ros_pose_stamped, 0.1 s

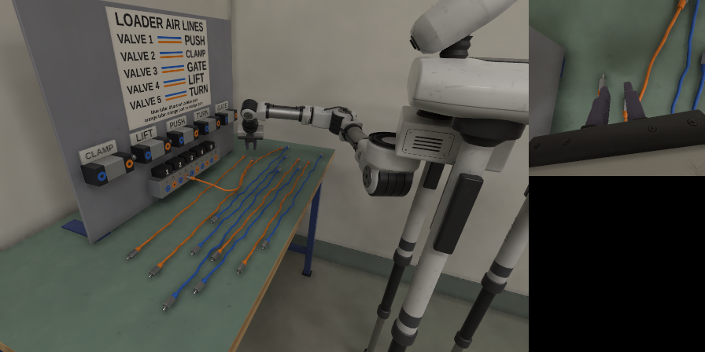R 815 -329 64, 19 -45 -87, -92 -40 1, 22. Base. Camera 276 750 503, 36 -82 -44, -91 -41 2
pose: {position: {x: 0.8150, y: -0.3294, z: 0.0640}, orientation: {x: 0.810, y: -0.529, z: 0.211, w: 0.142}}
gripper: {position: 0.0224}
base: {forward: 0.0000, left: 0.0000, turn_left: 0.000}

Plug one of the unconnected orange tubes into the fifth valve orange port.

pose: {position: {x: 0.8412, y: -0.3304, z: 0.0430}, orientation: {x: 0.803, y: -0.539, z: 0.209, w: 0.145}}
gripper: {position: 0.0284}
base: {forward: 0.0001, left: 0.0000, turn_left: 0.000}
